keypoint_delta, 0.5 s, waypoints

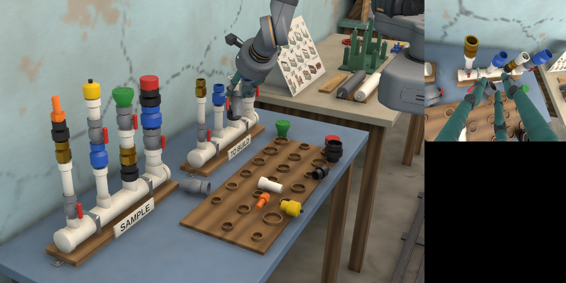R 74 476 1358, -26 72 64, -3 -67 74, 41. Base. Camera 1504, 0 43 90, 100 0 0

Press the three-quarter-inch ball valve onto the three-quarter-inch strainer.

R503472531461407583457382523 B500500500
